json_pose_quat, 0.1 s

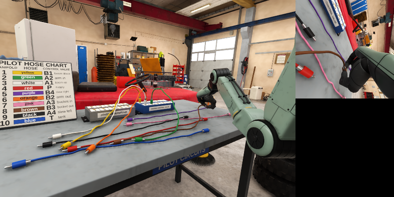R 505 -425 906, -8 -57 -82, 95 -29 11, 2, tips 22 40 129, 24 69 132, 8 53 75, -13 51 67. Camera 133 435 1100, 71 -68 -18, -69 -73 4
{"arm": {"position": [0.505, -0.425, 0.906], "rotation": [0.217, 0.775, 0.557, -0.205], "gripper": 0.002, "thumb": [0.022, 0.040, 0.129], "index": [0.024, 0.069, 0.132], "middle": [0.008, 0.053, 0.075], "ring": [-0.013, 0.051, 0.067]}}

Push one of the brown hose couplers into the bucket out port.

{"arm": {"position": [0.557, -0.400, 0.918], "rotation": [0.161, 0.818, 0.539, -0.119], "gripper": 0.000, "thumb": [0.024, 0.057, 0.121], "index": [0.028, 0.052, 0.122], "middle": [0.008, 0.054, 0.075], "ring": [-0.013, 0.052, 0.067]}}
